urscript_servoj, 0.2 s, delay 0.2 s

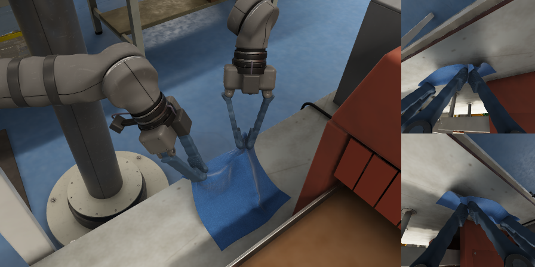R joints 62 5 -80 76 76 -76 37, 580 150 812, 26 36 -89, -81 58 0, 2. L joints 25 48 -33 108 77 -88 32, 554 274 812, 39 -22 -89, 50 87 0, 2. Camera 945 -38 1356, -61 32 -73, 46 89 0
servoj([1.0852, 0.0823, -1.3922, 1.3236, 1.3189, -1.3250, 0.6500]) # right
rq_move(252) # right
servoj([0.4423, 0.8392, -0.5781, 1.8801, 1.3448, -1.5292, 0.5510]) # left
rq_move(252) # left

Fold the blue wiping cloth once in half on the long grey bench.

servoj([1.0924, 0.0789, -1.3910, 1.3202, 1.3288, -1.3349, 0.6528]) # right
rq_move(250) # right
servoj([0.4509, 0.8393, -0.5772, 1.8790, 1.3578, -1.5415, 0.5539]) # left
rq_move(250) # left
